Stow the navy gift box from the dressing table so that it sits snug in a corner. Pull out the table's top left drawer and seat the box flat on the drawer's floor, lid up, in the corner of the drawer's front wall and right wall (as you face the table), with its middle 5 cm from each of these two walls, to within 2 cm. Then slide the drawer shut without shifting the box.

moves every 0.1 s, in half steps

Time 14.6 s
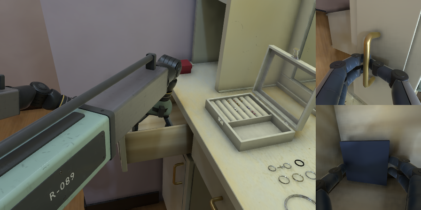C532 R497637418477597495595524522079t500449646i512545647m488545647e501574398 L460636433579558518557419513000t500503643i512497645m488497645e404591399

R486500497t500507500i500496500m500496500
R486498497499500502500t500502500i500502500m500502500
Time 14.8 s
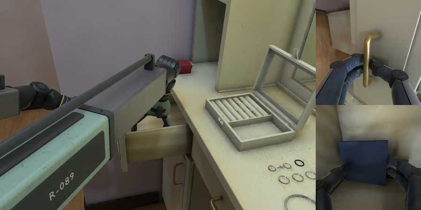C532 R496637417476597495595524522074t500453646i512544647m488544647e500575398 L460636433579558518557419513000t500503643i512497645m488497645e404591399

R487498495499500502500
R488498496m500502500
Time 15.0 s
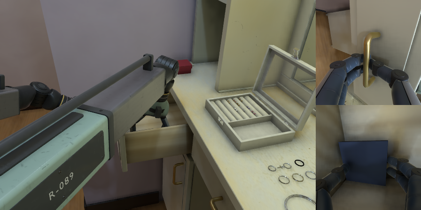C532 R494637417476597494594525522073t500454646i512544647m488544647e499575398 L460636433579558518557419513000t500503643i512497645m488497645e404591399

R495500497499500502500
R498498499
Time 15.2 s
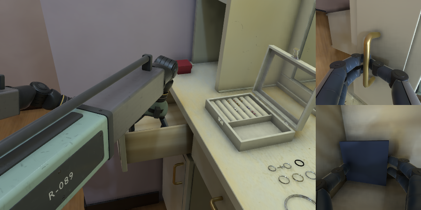C532 R493637417475597494594525522074t500454646i512545647m488545647e499575397 L460636433579558518557419513000t500503643i512497645m488497645e404591399

R504490500
R511478501
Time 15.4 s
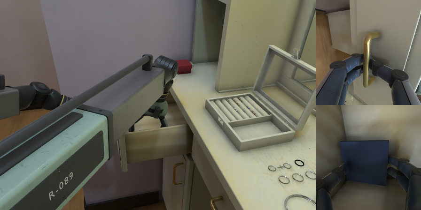C532 R493637417475597494594526522074t500454646i512545647m488545647e499575398 L460636433579558518557419513000t500503643i512497645m488497645e404591399

R514456503502500496500
R516432504503500490500
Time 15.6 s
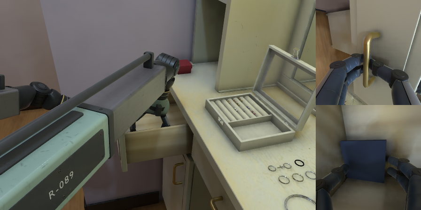C532 R495634417475597494594525522074t500454646i512545647m488545647e500572398 L460636433579558518557419513000t500503643i512497645m488497645e404591399

R512408504504500484500
R507392504504500480500
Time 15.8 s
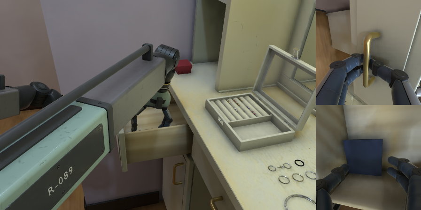C532 R496629417478597495595523522074t500454646i512545647m488545647e499566397 L460636433579558518557419513000t500503643i512497645m488497645e404591399

R504384505505500478500
R503382504506500476500
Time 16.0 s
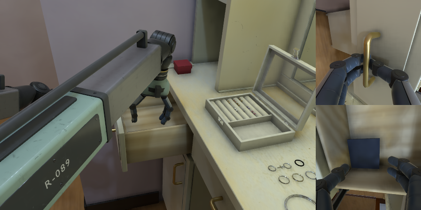C532 R497617418486599497596515522074t500454646i512545647m488545647e496557397 L460636433579558518557419513000t500503643i512497645m488497645e404591399

R503390504505500478500
R503402504504500480500
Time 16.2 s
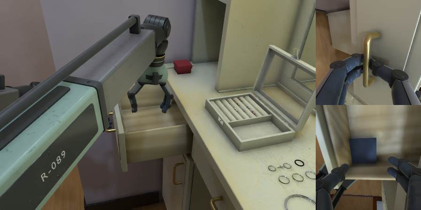C532 R497610418491600498597509522074t500454646i512545647m488545647e493548396 L460636433579558518557419513000t500503643i512497645m488497645e404591399

R504428502503500486500
R502450501
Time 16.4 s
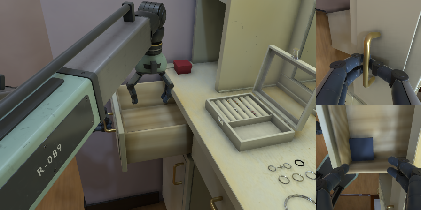C532 R498600419498600500597502522074t500454646i512545647m488545647e491542396 L460636433579558518557419513000t500503643i512497645m488497645e404591399

R500474500500500496500
hold
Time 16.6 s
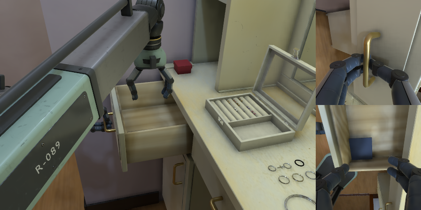C532 R498598419499600500597501522074t500454646i512545647m488545647e490540395 L460636433579558518557419513000t500503643i512497645m488497645e404591399

hold
hold
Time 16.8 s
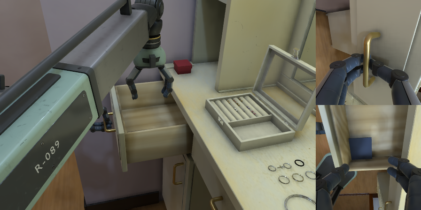C532 R498597419500600500597500522074t500454646i512545647m488545647e489539396 L460636433579558518557419513000t500503643i512497645m488497645e404591399

L506496501t500493497i500505498m500505498
L514496503t500500501i500500501m500500501
